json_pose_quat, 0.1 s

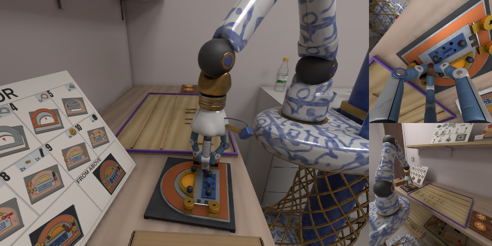R 416 262 52, 2 0 -100, 93 36 2, 15, tips 0 -15 146, 14 8 147, -14 7 146. Base. Camera 451 669 348, 5 -90 -42, -100 -6 1
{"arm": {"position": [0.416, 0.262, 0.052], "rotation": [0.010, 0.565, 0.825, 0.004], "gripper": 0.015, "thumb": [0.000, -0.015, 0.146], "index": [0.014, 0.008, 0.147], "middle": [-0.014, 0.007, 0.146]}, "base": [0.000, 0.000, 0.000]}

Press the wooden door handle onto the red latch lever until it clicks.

{"arm": {"gripper": 0.017, "thumb": [0.000, -0.016, 0.146], "index": [0.015, 0.009, 0.147]}}
